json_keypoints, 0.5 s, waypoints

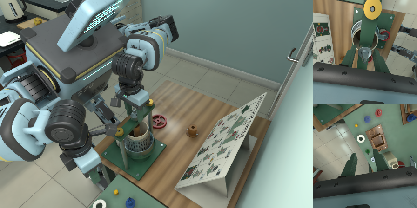R 503 -345 1038, 1 0 -100, 98 -22 1, 42. L 452 -97 1018, 0 1 -100, -100 7 0, 43. Base. Camera 830 -473 1578, -43 58 -69, 82 58 -3
{"right": {"points": [501.7, -344.8, 1158.0, 473.2, -338.7, 1037.6, 533.2, -352.0, 1038.4]}, "left": {"points": [451.6, -97.2, 1138.1, 420.8, -94.2, 1017.9, 483.4, -98.9, 1018.2]}, "base": [0.0, 0.0, 0.000]}

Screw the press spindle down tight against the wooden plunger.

{"right": {"points": [502.3, -345.5, 1157.5, 473.9, -339.0, 1037.2, 533.1, -352.0, 1037.8]}, "left": {"points": [452.7, -96.9, 1137.7, 435.5, -123.5, 1017.8, 468.6, -70.2, 1017.7]}, "base": [-0.5, 0.4, 0.000]}
